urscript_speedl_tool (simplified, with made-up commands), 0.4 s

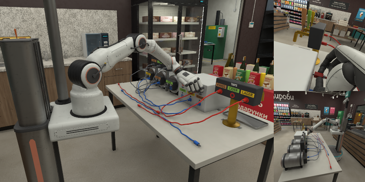R 425 429 1217, 46 89 -3, 33 -20 -92, 0, tips 24 52 152, 26 82 157, 9 64 89, -15 61 80, -31 59 72. Base. Camera 1362, 0 32 95, 100 1 0

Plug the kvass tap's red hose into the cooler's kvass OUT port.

speedl(in_tool([0.026, -0.007, 0.010, -0.08, 0.01, 0.17]), a=5)
rq_move(255)
set_thumb([0.000, 0.000, 0.000])
set_index([0.000, 0.000, 0.000])
set_middle([0.000, 0.000, 0.000])
set_ring([0.000, 0.000, 0.000])
set_little([0.000, 0.000, 0.000])
set_base([0.000, 0.000, 0.000])
